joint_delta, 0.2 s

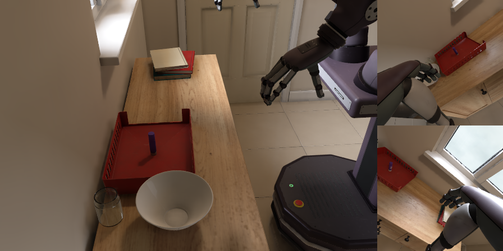R joints -39 3 -6 120 -52 45 61, 528 -80 357, 0 0 -100, 100 0 0, 114, tips 15 -24 137, 21 109 141, 4 109 141, -13 110 136, -28 111 118. L joints 15 -8 -2 118 -10 29 -18, 471 431 276, 0 0 -100, -100 0 0, 114, tips 15 24 137, 21 -109 141, 4 -109 141, -13 -110 136, -28 -111 118. Torso joints 525. Camera 746 1143 694, -1 -82 -57, -100 4 -3

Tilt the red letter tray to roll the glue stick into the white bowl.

R500501500499501501498500 L500501501500499501501500t500499500i500501500m500501500r500501500l500501500
